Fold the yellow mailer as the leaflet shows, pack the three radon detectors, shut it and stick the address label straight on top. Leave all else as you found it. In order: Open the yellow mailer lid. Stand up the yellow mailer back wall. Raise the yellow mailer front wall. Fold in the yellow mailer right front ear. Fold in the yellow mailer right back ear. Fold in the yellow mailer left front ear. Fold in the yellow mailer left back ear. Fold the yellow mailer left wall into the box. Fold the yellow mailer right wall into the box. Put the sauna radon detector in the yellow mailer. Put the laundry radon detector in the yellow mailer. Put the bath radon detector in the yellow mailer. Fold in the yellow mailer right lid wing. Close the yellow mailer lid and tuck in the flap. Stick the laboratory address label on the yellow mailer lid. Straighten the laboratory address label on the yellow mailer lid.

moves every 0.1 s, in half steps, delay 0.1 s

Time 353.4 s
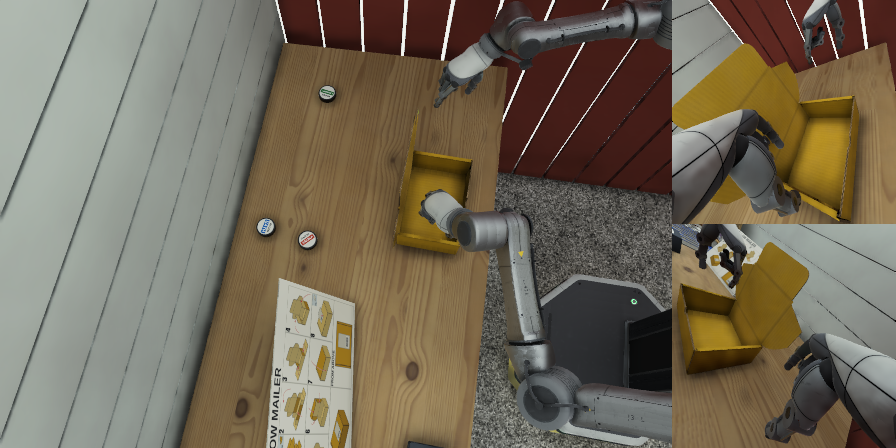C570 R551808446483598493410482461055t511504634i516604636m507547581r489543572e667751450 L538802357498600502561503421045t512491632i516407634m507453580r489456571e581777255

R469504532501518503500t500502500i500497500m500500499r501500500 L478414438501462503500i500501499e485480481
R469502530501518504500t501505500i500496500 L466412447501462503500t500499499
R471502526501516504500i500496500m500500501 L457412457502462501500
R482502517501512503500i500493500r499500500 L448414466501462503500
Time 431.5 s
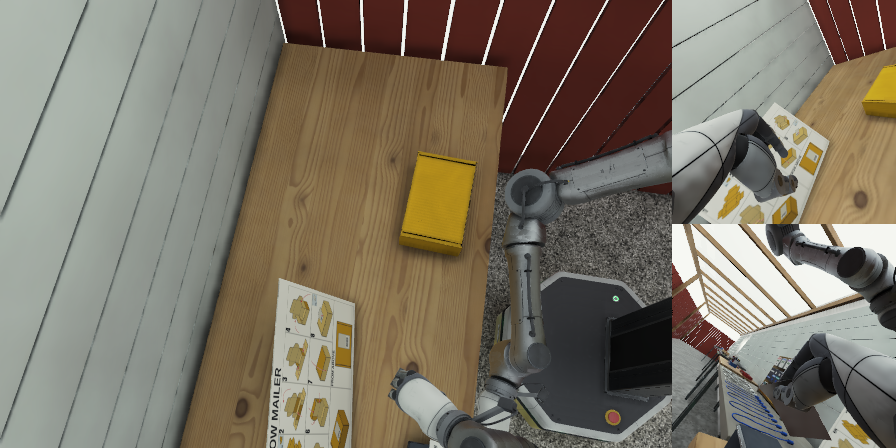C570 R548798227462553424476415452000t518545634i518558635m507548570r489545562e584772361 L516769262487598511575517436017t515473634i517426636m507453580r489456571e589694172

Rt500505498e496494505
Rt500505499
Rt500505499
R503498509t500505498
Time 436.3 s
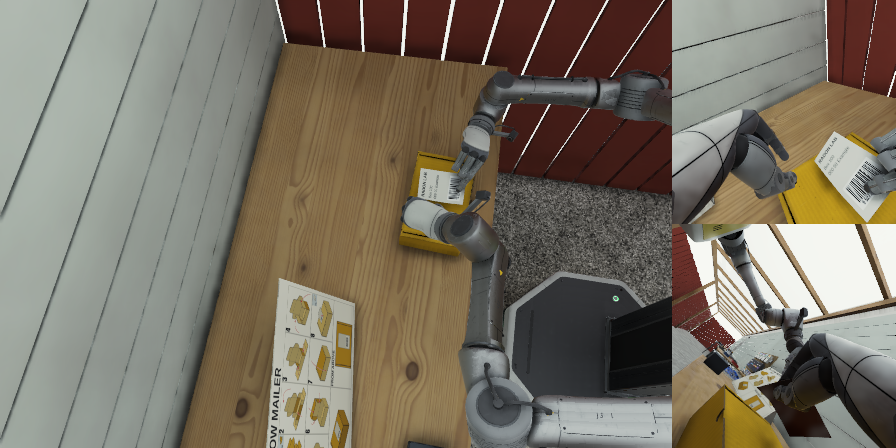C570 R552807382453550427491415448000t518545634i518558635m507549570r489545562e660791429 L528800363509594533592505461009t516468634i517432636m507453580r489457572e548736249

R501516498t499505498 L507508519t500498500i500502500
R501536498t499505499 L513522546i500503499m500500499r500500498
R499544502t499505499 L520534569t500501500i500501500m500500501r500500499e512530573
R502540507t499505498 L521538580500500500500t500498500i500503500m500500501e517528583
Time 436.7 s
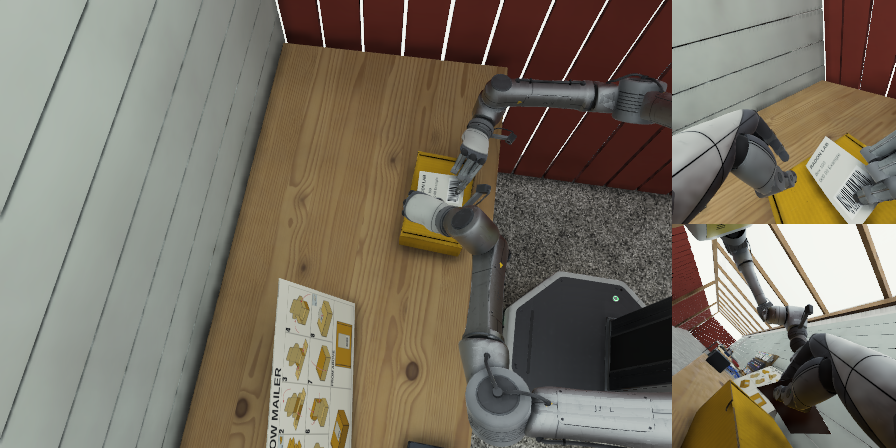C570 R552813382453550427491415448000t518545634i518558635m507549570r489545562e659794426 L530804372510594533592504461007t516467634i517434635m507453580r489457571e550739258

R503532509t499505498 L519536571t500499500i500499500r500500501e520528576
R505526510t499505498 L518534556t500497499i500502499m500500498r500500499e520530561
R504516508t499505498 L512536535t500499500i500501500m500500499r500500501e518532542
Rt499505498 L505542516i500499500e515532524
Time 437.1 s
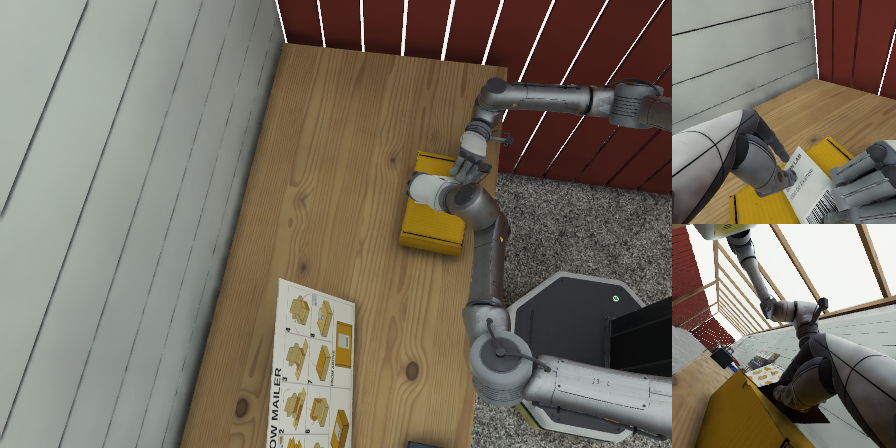C570 R552819384453550427491415448000t518545634i518558635m507549570r489545562e658795425 L533811385510594532592504461004t516465633i517436635m507453580r489457571e554745271

Rt499505498 L504540508t500499500i500501500m500500499r500500499
Rt499505499 L504534508t500498500m500500498
Rt499505499 L503522505m500500497r500500497
Rt499505499 L504510501i500501500r500499498
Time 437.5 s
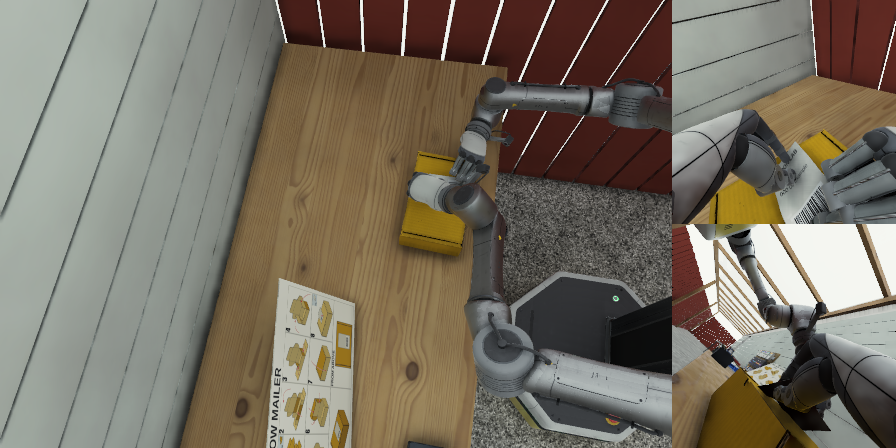C570 R552819384453550427491415448000t518545634i518558635m507549570r489545562e657794425 L534819387510594533592504461002t516463634i517437635m507453578r489457569e556750273

Rt499505498 Lt500499500
Rt499505498 Li500501500m500500499r500500499
Rt499505498 Lt500499500r500500499
Rt499505498 L502506501t500499500
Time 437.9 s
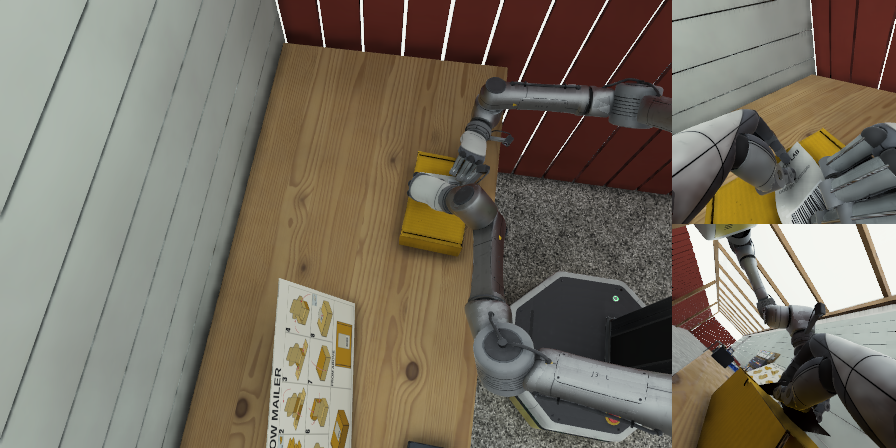C570 R552819384453550427491415448000t518545634i518558635m507549570r489545562e657794425 L534819387510594533592504461001t516462634i517438635m507453576r489456568e556751273

Rt499505498 L503514503t500501501i500497501m500500503r500500503
R500500500t499506498 L503518503t500501501i500497501m500501504r500501504
R499500502t499506499i501496499 L502516501m500500502
R499498502t499503499i500498499 L502516501t500501500i499498500m500500501
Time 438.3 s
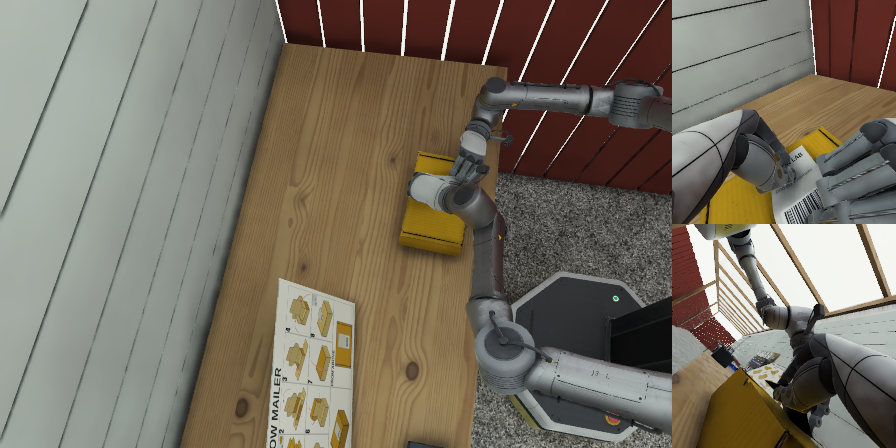C570 R552819385453550427491415448000t517544634i518558635m507549570r489545562e657794425 L534821387509594533592504461001t517462634i517436635m507453579r489457571e557752274

Rt500501500i500499500 L500516500i499499500
R500498500t500500499i500500499
R502498501t500501500i500499500 Lt500502501
hold
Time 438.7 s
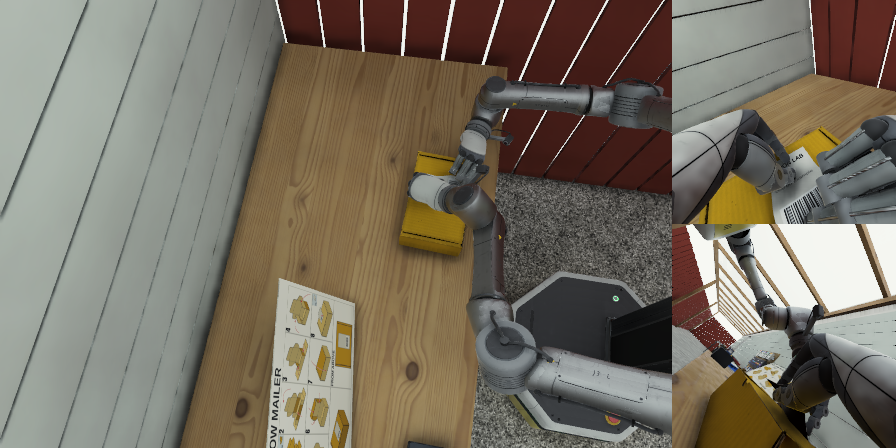C570 R552818385453550427491415448000t517542634i518559635m507549570r489545562e657794425 L534821387510594533592504461001t516462634i517436635m507453580r489457571e557752275

R504498501t500500499i500501500
R511498497t500497499i500504499
R523498495t500495499i500505499
R532498493
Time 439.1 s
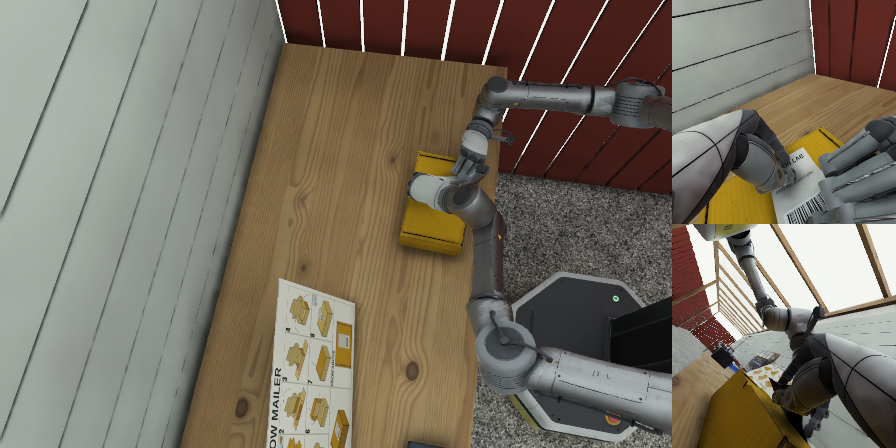C570 R554818384453550427491415448005t516534635i518562634m507549570r489545562e659794425 L534821388510594533592504461002t516463634i517436635m507453580r489457571e557752275

R538496493t501503498i500501501
R542492494t500502498i499503501m500498503r500499504e541494511
R544490495m500498505r500499506e544492514
R547480511t501503497i499505500m500500503r500499506e546484519 Lt501495499
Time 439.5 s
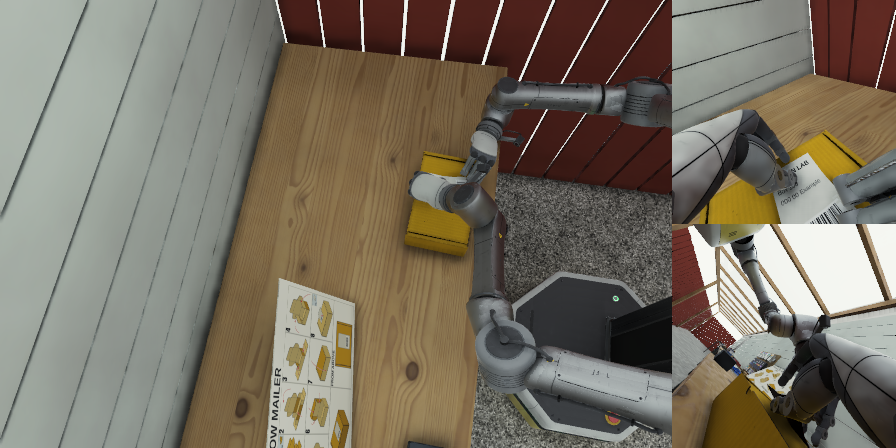C570 R560817383453550427491415447013t515527635i517566635m507547573r489544566e666794427 L535820388511594533592503461008t515469635i517436635m507453580r489457571e557752275

R548466532t501507497i499503500m500500502r500499505 Lt501493499
R547452557t501504497i499505500m500500502 Lt501492499
R535446568t500498501 Lt501492499
R524450562t499495502i500504500m500500502r500500501 L495518496
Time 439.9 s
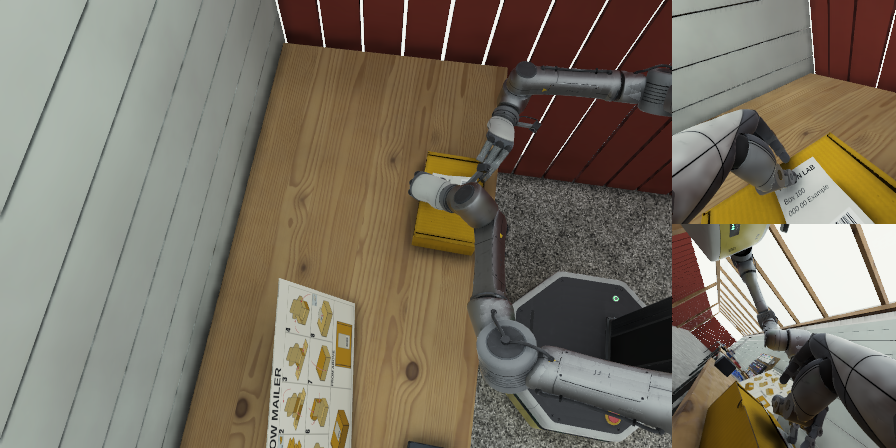C570 R570808393453550427491415447012t516531632i516571635m507547576r489543571e675788432 L535820388511594533592503461006t516466635i517436635m507453580r489457571e557752275

R518460550m500500502e515470526 Lt501492498
R510476528m500500502 Lt502491498
R503490511m500500502
Rm500500502 Lt502491498
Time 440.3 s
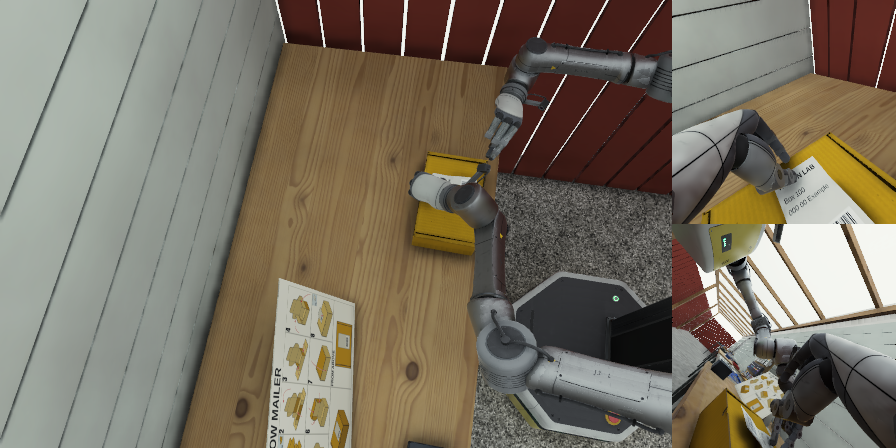C570 R572802400453550427491415448016t515527634i516573635m507547578r489544571e677784436 L535820388511594533592503461005t516465635i517436635m507453580r489457571e557752275

Rm500500502 Lt502490498
Lt502491498
hold
hold
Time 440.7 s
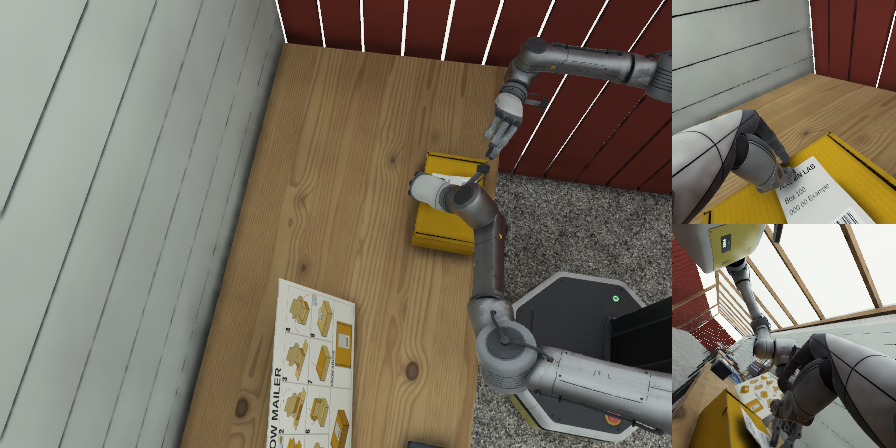C570 R572802400453550427491415448016t515527634i516573635m507547580r489544571e677784436 L535820387510594533592503461002t516462634i517436635m507453580r489457571e557752275

R498504499 Lt501493498
hold
Lt500498499i500501500
hold
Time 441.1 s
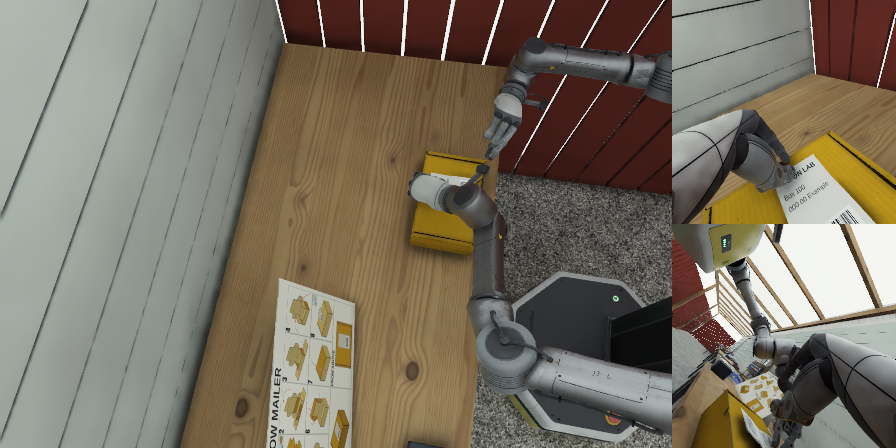C570 R572802400453550427491415448016t515527634i516573635m507547580r489544571e677784436 L534821387510594533592504461000t517459633i517436635m507453580r489457571e557752275

Lt500499500
Rt500499500i500502500 Lt500500499i500499500
R501496503t500498500i500503500 L508504496500498500500t500502500i500497500
R503492509i500501500e503502497 L520492496500494500500i500498500
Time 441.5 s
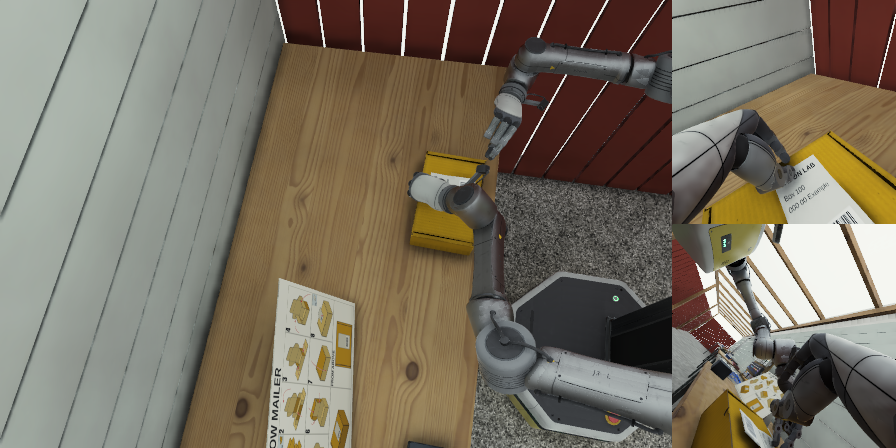C570 R572802401453550427491415448018t515527634i517575635m507547580r489544571e677784436 L534821387510594533592504461000t517460633i517435635m507453580r489457571e557752274

R504486514t500496500i500503500e503502499 L542486494500490500500t499506501i499495500e500498500
R506484513t500499500i500501500 L561488492501484498500i499498500e503506503
R506484513t499496500i499504500 L570496491499482497500t499507501i499496500e510518507
R505488512t500499500i500501500 L570500491499482497500t500503501i500499500e513520513
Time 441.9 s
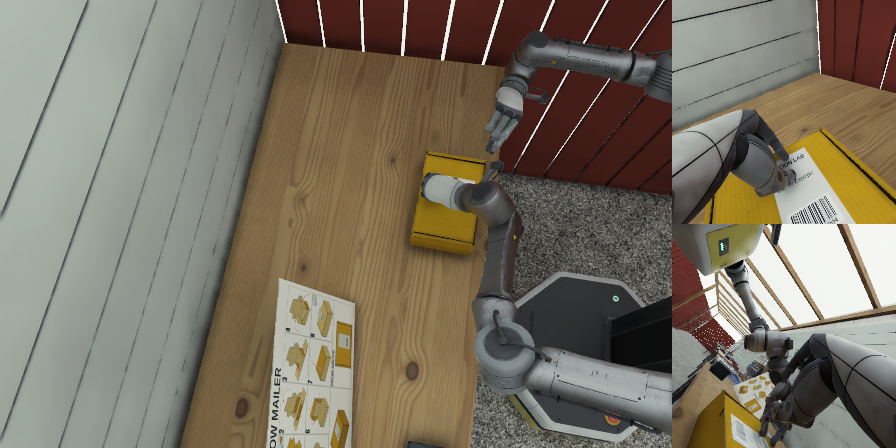C570 R573799404453550427491415448022t514524634i516578635m507547580r489544571e678783436 L545819386507594534596503471007t516466634i516432635m507453580r489457571e558754275

R504488514t499496500i500504500 L559506494499486497500t499504500i500497500e513518513
R504486514t500499500i500501500e501502498 L542512494501490498500e512518510
R505484512t500496500i500504500e499504496 L523518495500494500500
R505486512t500499500i500501500 L509518497t500501500
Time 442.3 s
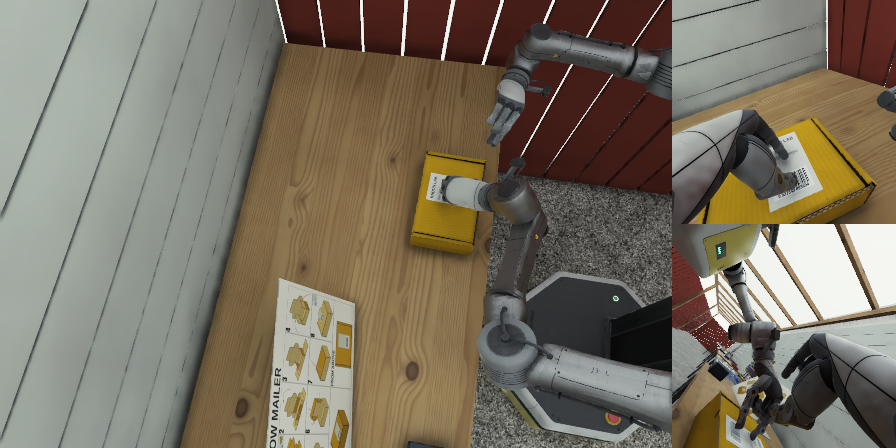C570 R573796407453550427491415448027t514521634i516581635m507547580r489544571e678783437 L554821385505594534598502479012t515470634i517429635m507453580r489457571e560758277

R506486513t499496500i500504500 L503512499
R504488514t499494500i500506500 L503512499t500502501i500498500
R503492509t499494500i500506500 L501512498t499504501i499497500
Ri500504500 L496512499t499504501
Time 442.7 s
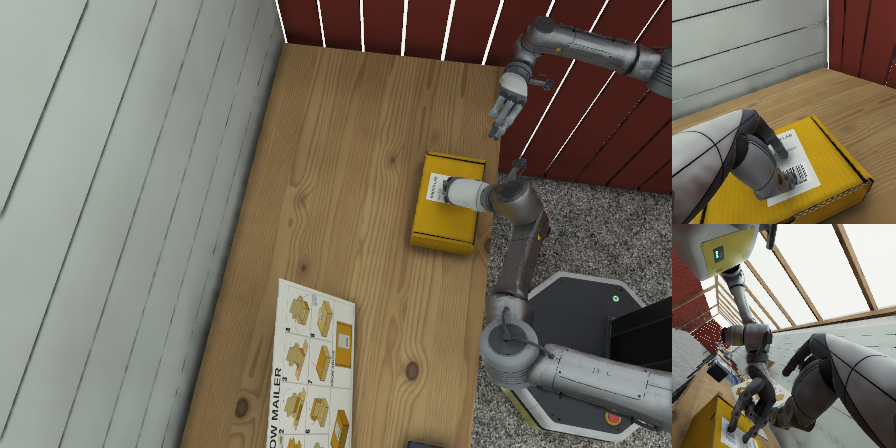C570 R574794410453550427491415448036t513515634i516587635m507547580r489544571e678782438 L554821385505594534598502479012t515469634i517428635m507453580r489457571e561758277

L494512500t498508501i499494501
Rt500499500 L494512500500498500500t499506501i500496501
L494512500t499509500i500492500
L494512500t499506501i499494501
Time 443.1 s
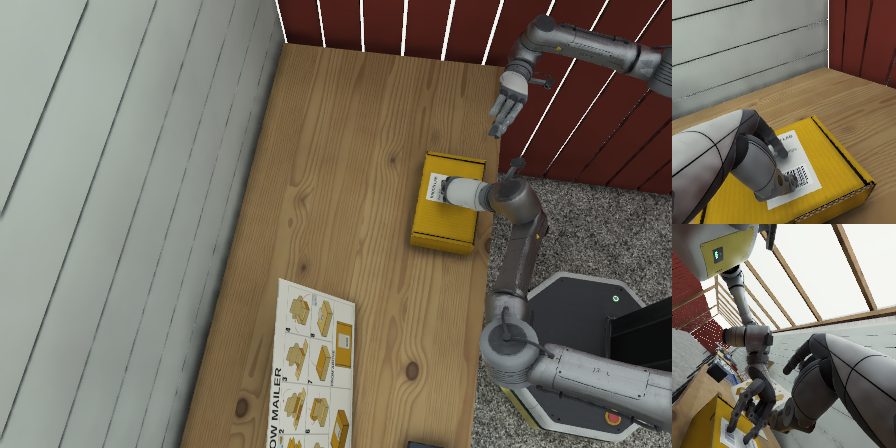C570 R574794410453550427491415448038t512513634i516588635m507547580r489544571e678782438 L553821386506594534598502479017t515473634i517427635m507453580r489457571e561758277

L494510500t499509500i499491500
L494510500i499492501
L494510500t498511500i499488500
L494510500499498502500t498508501
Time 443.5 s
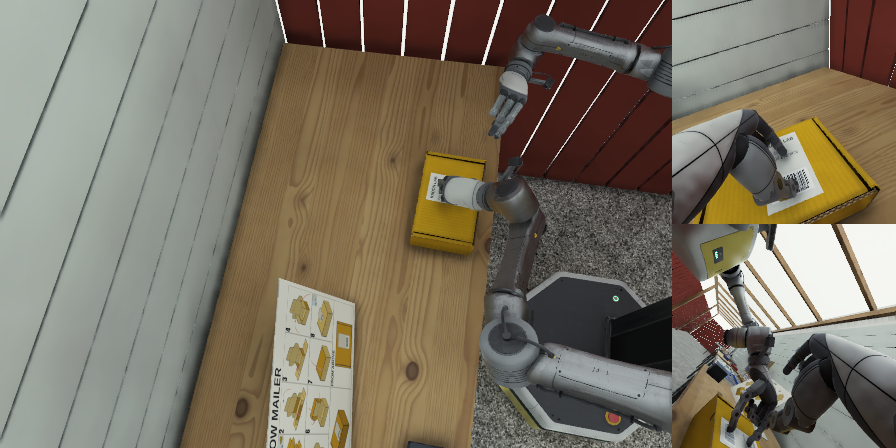C570 R574794410453550427491415448039t512513634i516588635m507547580r489544571e678782438 L552821386505594534598502479025t514478633i516422635m507453580r489457571e561758277

L494510500t498511501i499486500
L494510500
L494510498t498512500i500491500
L496510499t498513499i501500500
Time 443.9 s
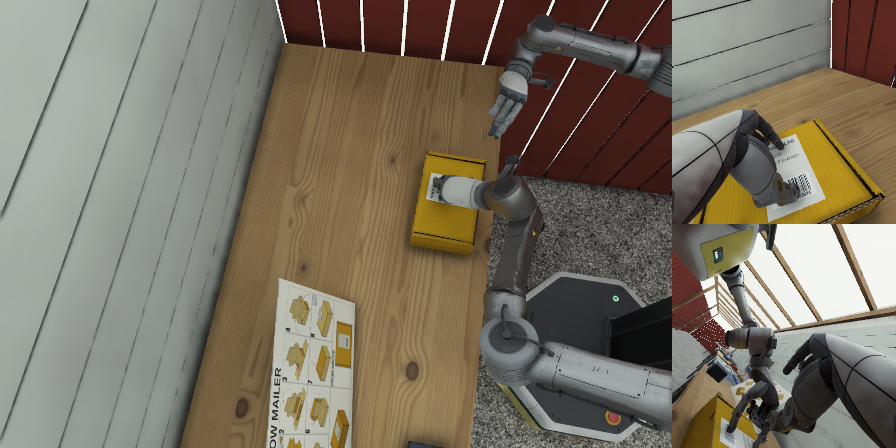C570 R574794410453550427491415448039t512513634i516588635m507547580r489544571e678782438 L550821387505594534598502480037t513484634i515408635m507453580r489457571e561758278

L496510499t498516499i501500500
L496510499t498515499
L496508499t497517499i500496500
L496508499501498503500i500495500
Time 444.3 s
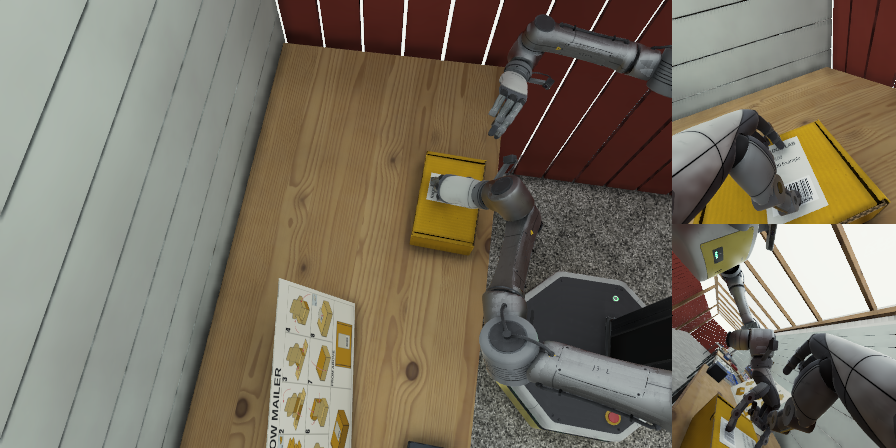C570 R574794410453550427491415448039t512513634i516588635m507547580r489544571e678782438 L549821387505594534598502480049t511496633i516408635m507453580r489457571e561757278

L497484497500498500500i500494500
L497452495499500497500t499507499i500494500e483466495
L497432472498506499500t501498500i500498500e469450473
L494436439495512503500t501496501e462450442
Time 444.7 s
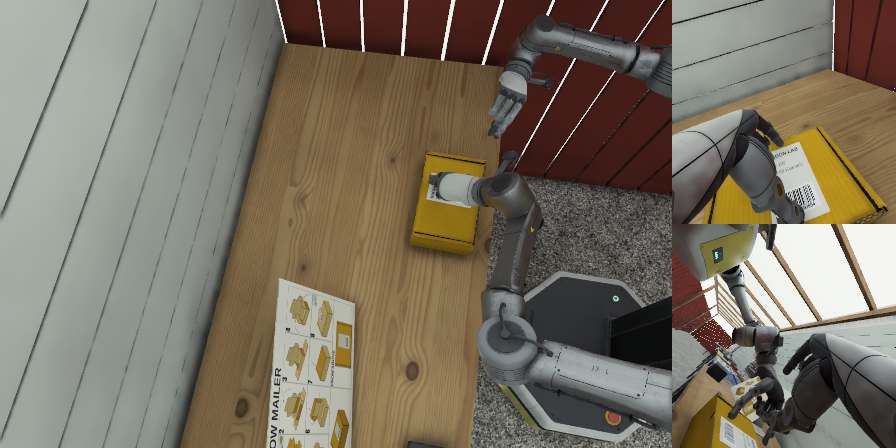C570 R574794410453550427491415448039t512513634i516588635m507547580r489544571e678782438 L548812383506594533598501479061t510505632i516402635m507453580r489457571e557752276

R501498496 L492450413494516504500t502491501e463456419
L491464403494518506500t501495501i500502500e467458407
L493472399493518508500e472458403
L493472399493520508500t500499500i500501500
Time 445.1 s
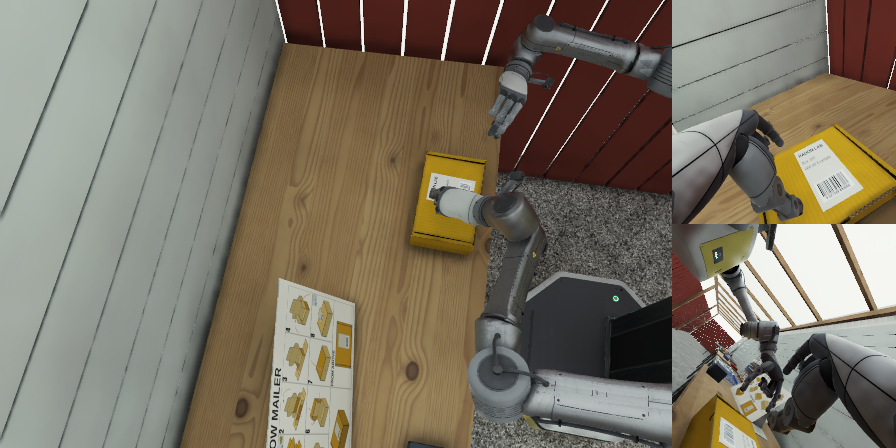C570 R574794410453550427491415448039t512513634i516588635m507547580r489544571e678782438 L547805366504596529595505469054t511499634i517403635m507453580r489457571e551744257

L494472401491518508500t500500501i500497500
L494474408491516508500t501498500i500499500e491458411
L495480425494514506500t500501500i500496500e496464427
L495486444497512503500e499470443
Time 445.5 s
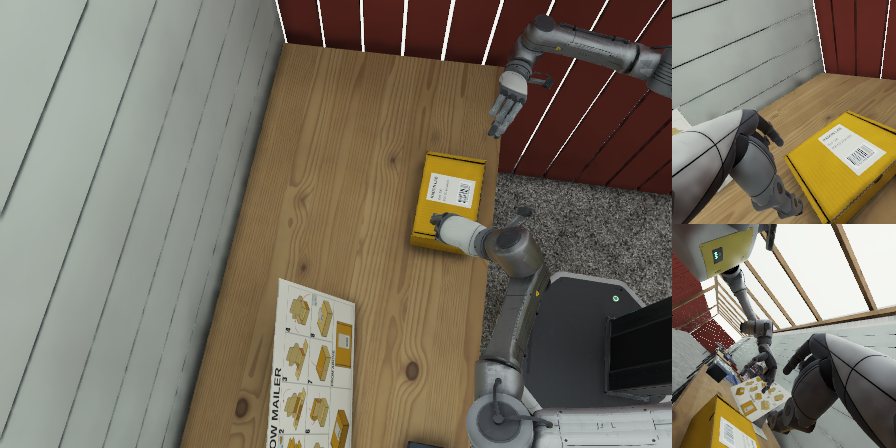C570 R574794410453550427491415448039t512513634i516588635m507547580r489544571e678782438 L545799348502597524590509457054t511497634i516401635m507453580r489457571e549736239

L498492466497508501500e501484465
L500496485e500490487
L501500496e500498500
hold
